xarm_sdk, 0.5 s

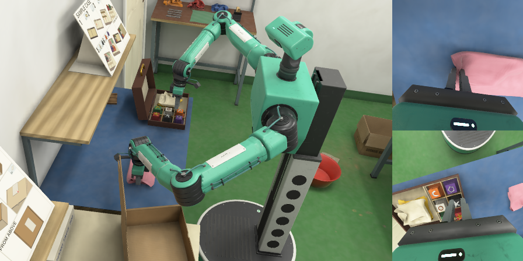R 482 -265 917, 0 5 -100, 8 100 5, 16. L 594 179 793, 1 -3 -100, 2 -100 4, 9. Base. Camera 417 1350 2007, -3 -79 -61, -99 -6 13
right.set_servo_cartesian([481.8, -265.2, 917.2, 177.2, -0.3, 175.6])
right.set_gripper_position(122)
left.set_servo_cartesian([594.2, 179.2, 793.2, 178.0, -0.5, 1.0])
left.set_gripper_position(70)
base.move(0.0, 0.0, 0.0)

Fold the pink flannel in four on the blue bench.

right.set_servo_cartesian([482.2, -265.5, 916.9, 177.1, -0.3, 175.6])
left.set_servo_cartesian([593.7, 176.6, 790.5, 177.8, -0.1, 0.5])
left.set_gripper_position(22)
